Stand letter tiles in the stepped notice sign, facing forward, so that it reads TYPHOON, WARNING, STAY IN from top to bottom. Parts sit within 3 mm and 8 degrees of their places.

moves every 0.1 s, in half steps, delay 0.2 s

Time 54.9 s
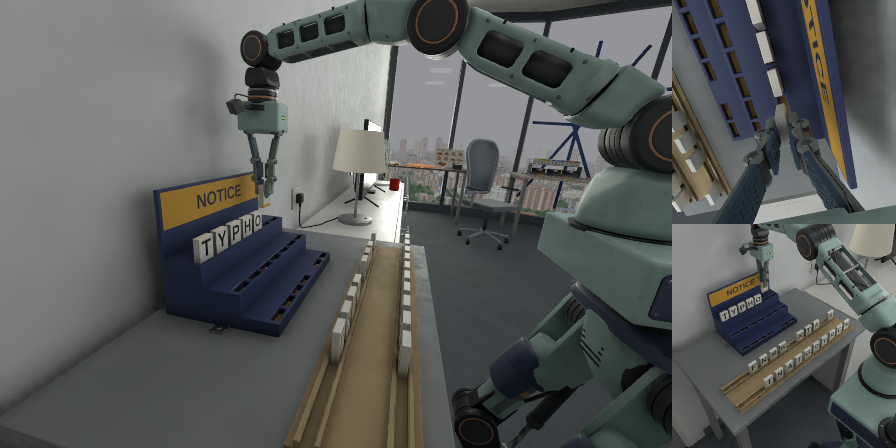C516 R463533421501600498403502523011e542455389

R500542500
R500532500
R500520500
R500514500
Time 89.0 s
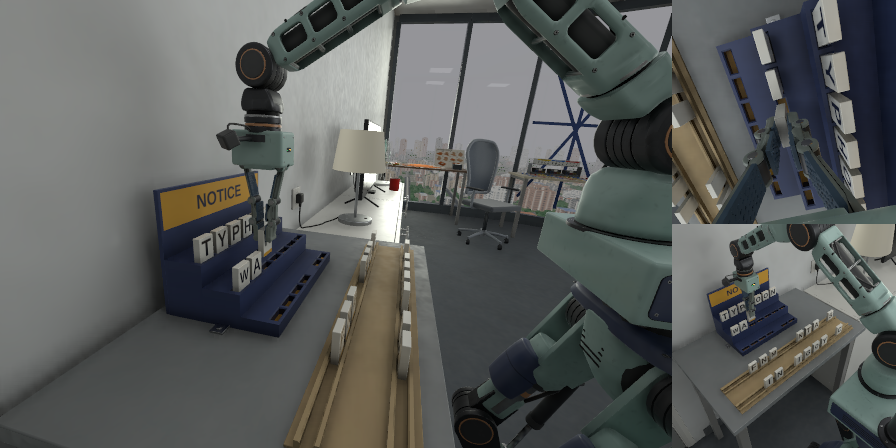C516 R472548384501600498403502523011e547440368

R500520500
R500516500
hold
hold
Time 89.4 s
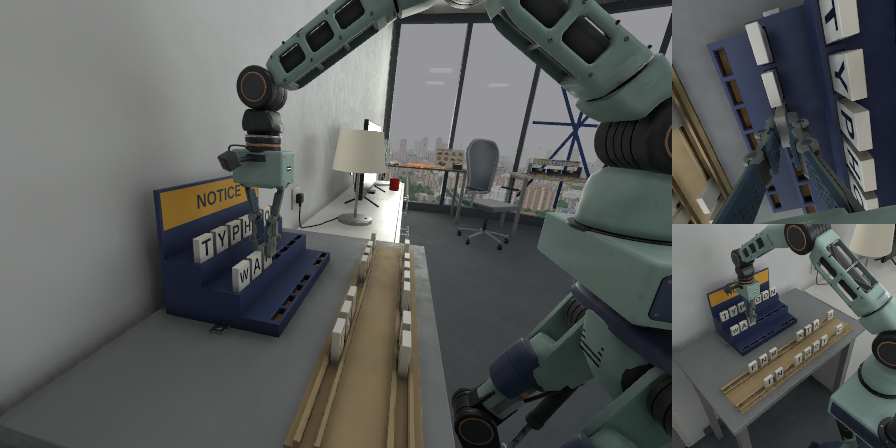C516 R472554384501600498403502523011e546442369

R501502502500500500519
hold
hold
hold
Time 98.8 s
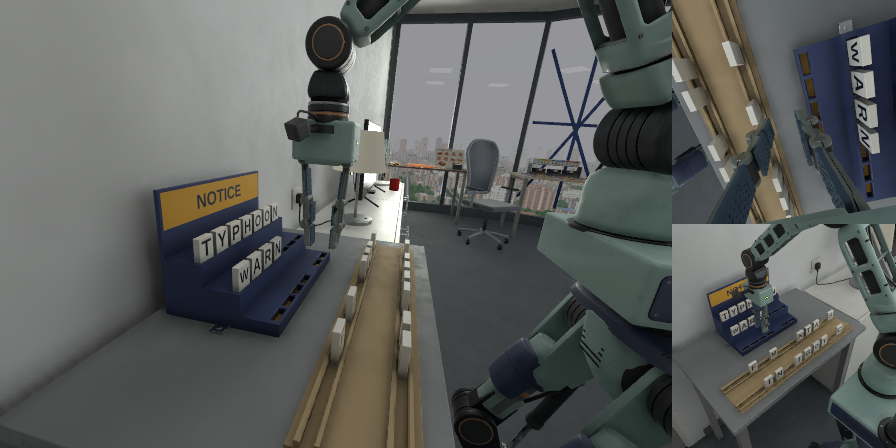C516 R504541364500600499403501523030e573416358

R571530423e523488468
R573536422e519492468
R568538427497500499500e513498470
R555538441
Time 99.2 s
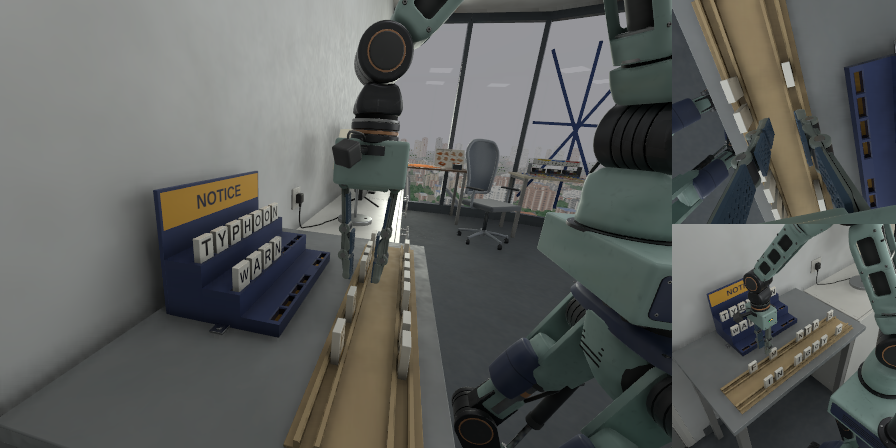C516 R520548347501600499403501523030e579413351

R541534458
R523526477
R508518492
hold
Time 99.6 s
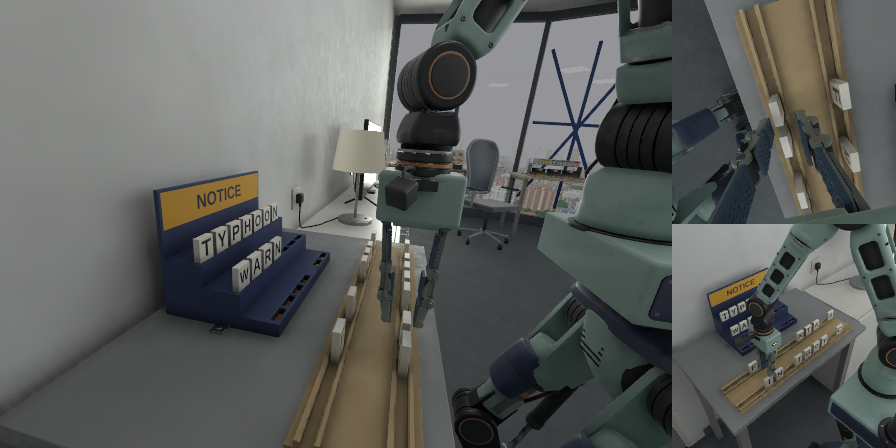C516 R532556335501600499403501523030e579414347

R500502500
hold
hold
R499514498
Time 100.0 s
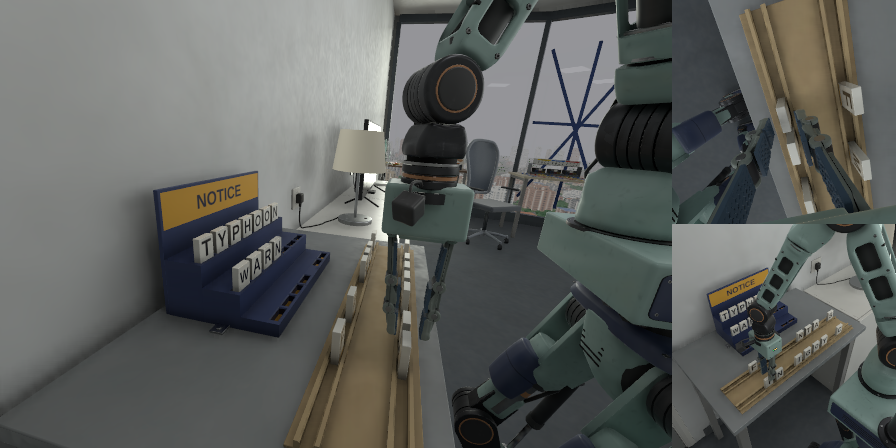C516 R532557335501600498403502523030e578414347

R499528498
R500534500
R500532500
R500524500
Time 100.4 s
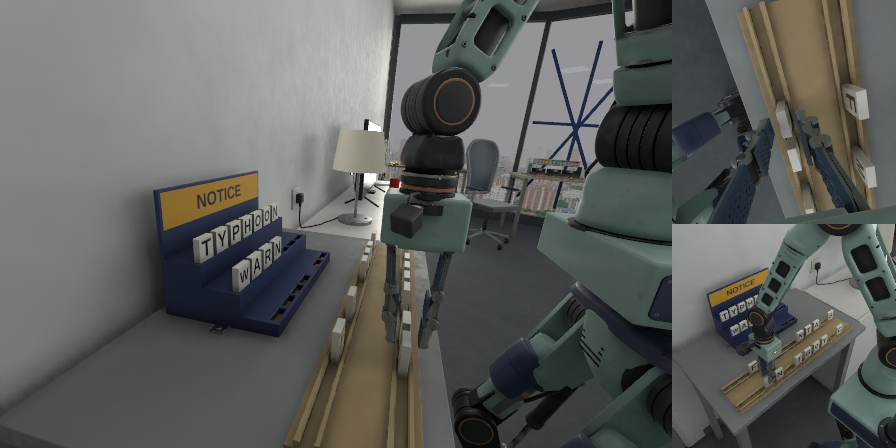C516 R532562334501600498403502523030e574417345

R500516500
hold
hold
R500500500
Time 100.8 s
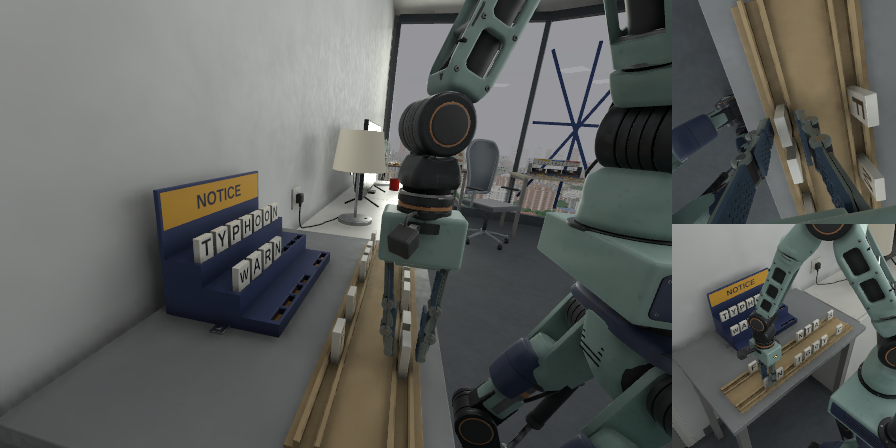C516 R532566335501600498403502523030e571419345

R500500500500500500470
hold
hold
hold
hold
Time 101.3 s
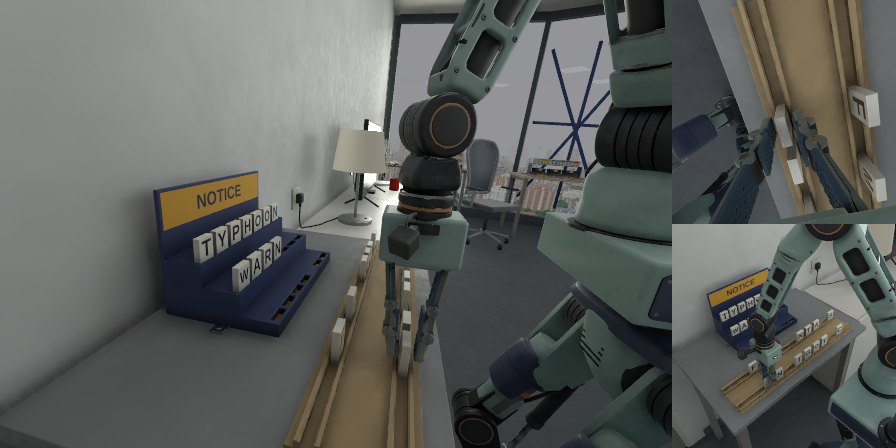C516 R532566335501600498403502523013e571419345

hold
hold
hold
R500478500
R500452500
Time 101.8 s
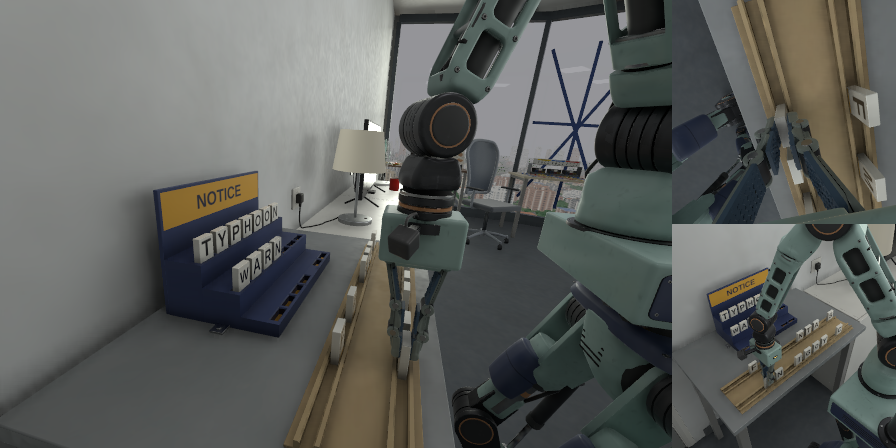C516 R532566334501600498403502523011e571419345

R500428500
R499418503
R486426517
R472444536
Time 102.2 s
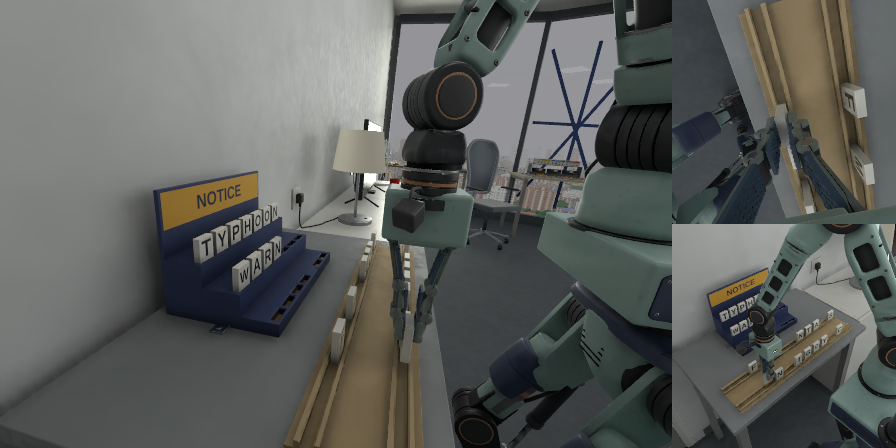C516 R532554334501600498403501523011e582412348

R455460557
R445470574
R439476581
R437482582
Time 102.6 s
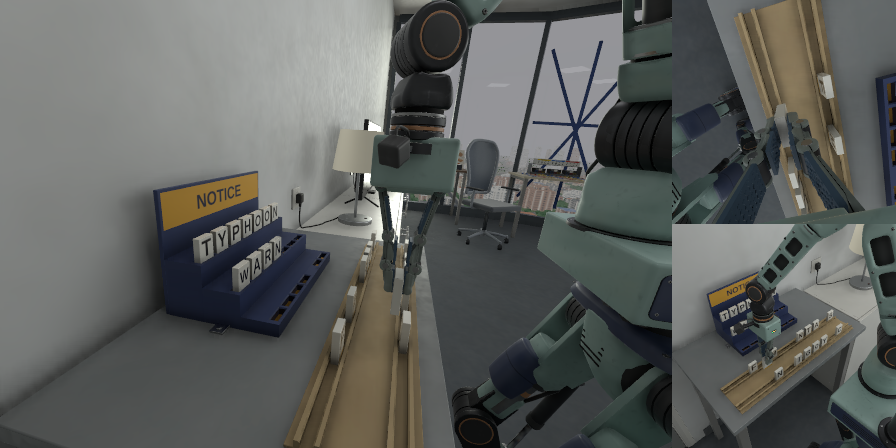C516 R525543344501600498403502523011e584410354

R437486582
R438488584e461518515
R438488584503500501500e459522516
R437490582
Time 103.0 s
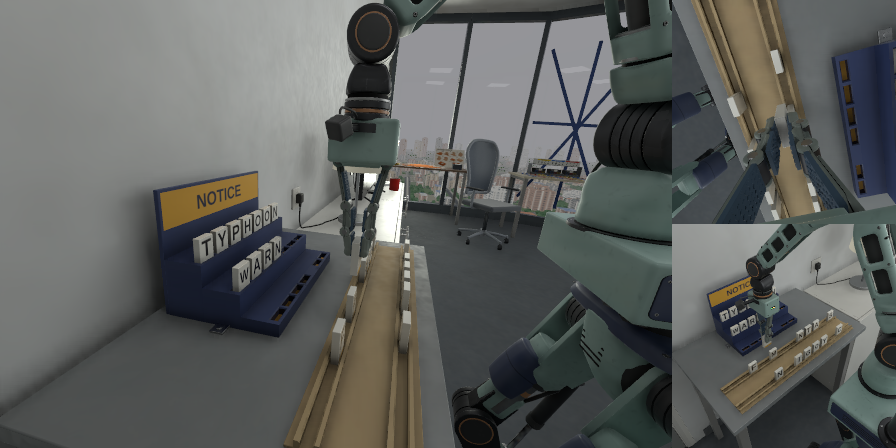C516 R511539362502600497403502523011e576414359

R437492582
R437494582
R436496583
R437498582
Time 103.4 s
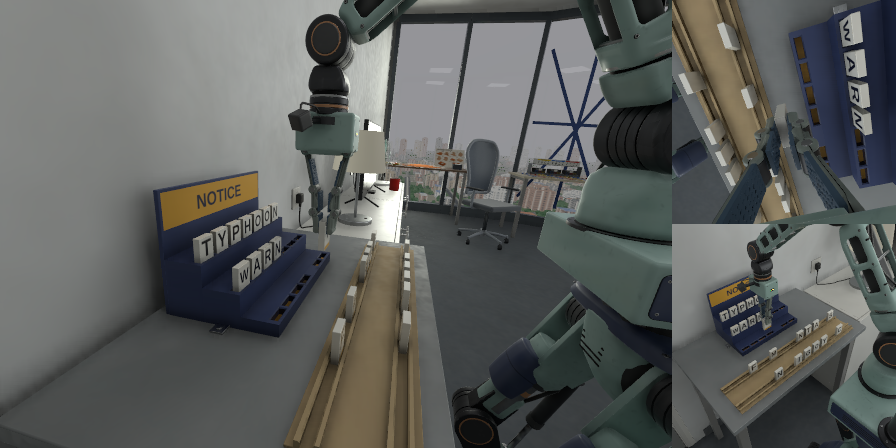C516 R497537380502600498403502523011e566420365

R437502582
R440506578
R453510562
R465512546
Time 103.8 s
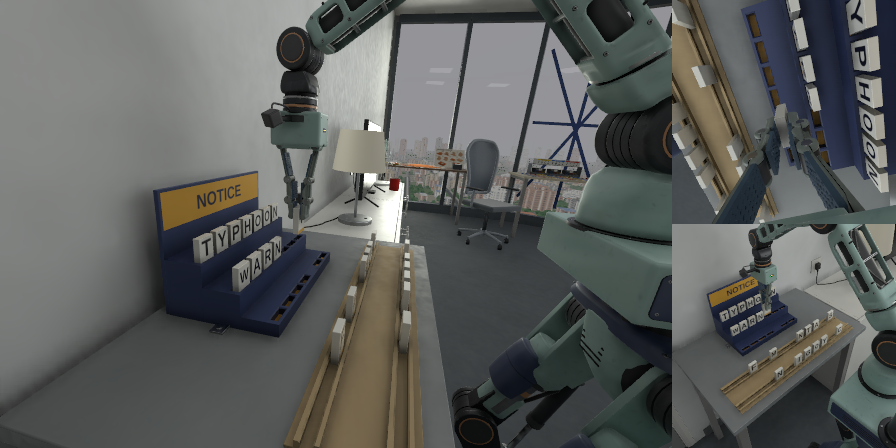C516 R483537398502600498403502523011e555431374

R482512523
R494512507
R498508501
hold
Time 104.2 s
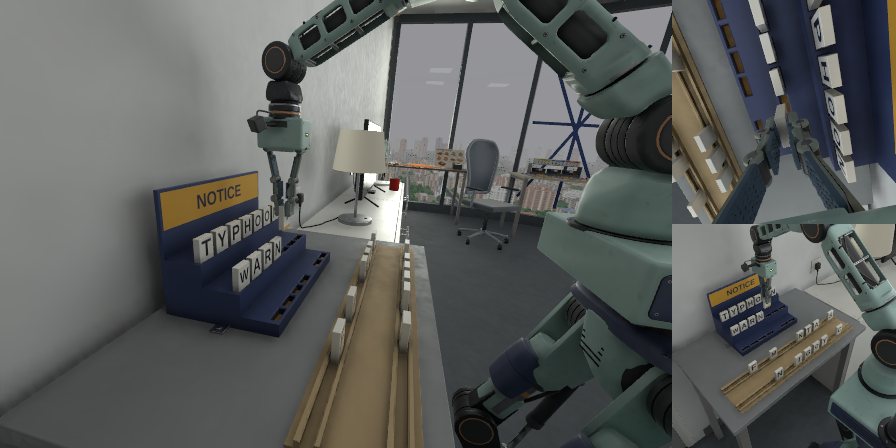C516 R477539406501600498403502523011e551436378

hold
hold
R499518498
R499538498
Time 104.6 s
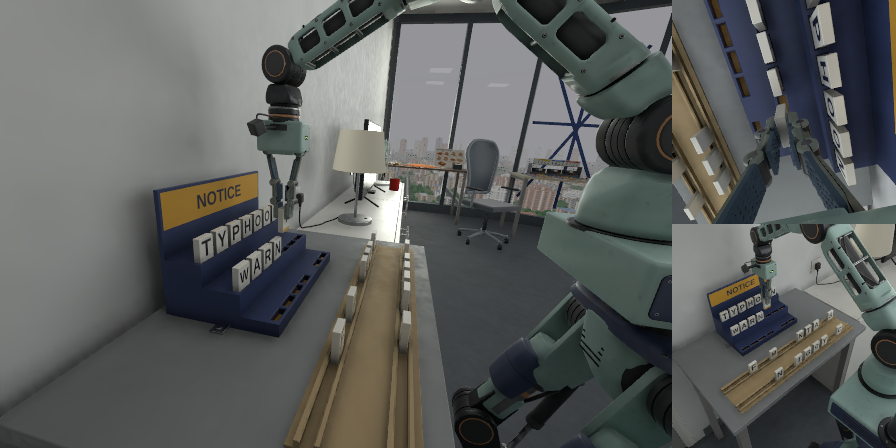C516 R477540406501600498403501523011e551436378

R500550500
R502548499e485518496
R502540499
R500530500
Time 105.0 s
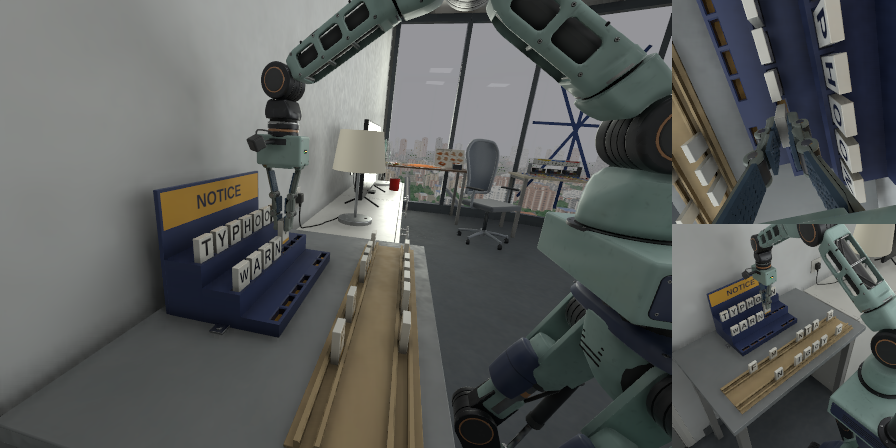C516 R477549406501600498403502523011e548440378

R500522500
R500516500
hold
hold
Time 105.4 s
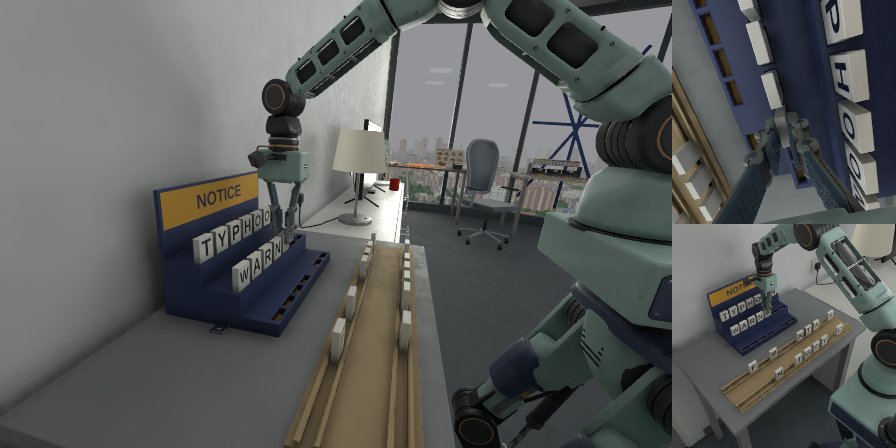C516 R477555406501600498403501523011e547442378

R500502500500500500519
hold
hold
R500500500
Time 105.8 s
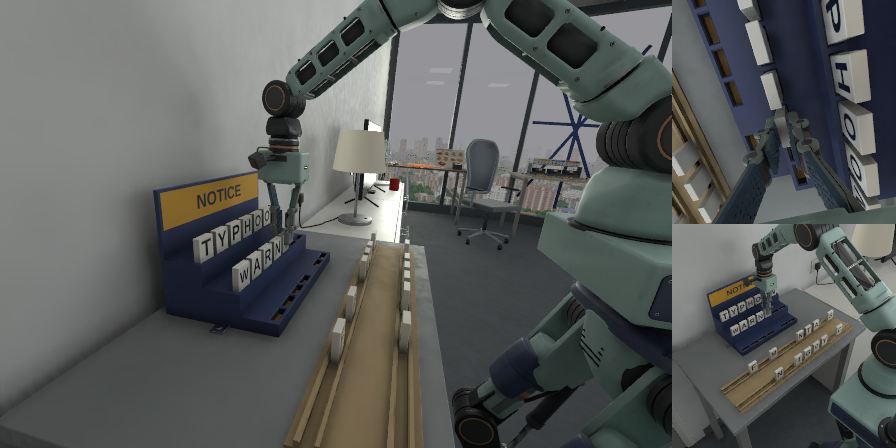C516 R477555406501600498403501523020e547442378

hold
hold
R500488500
R500466500
R501448497
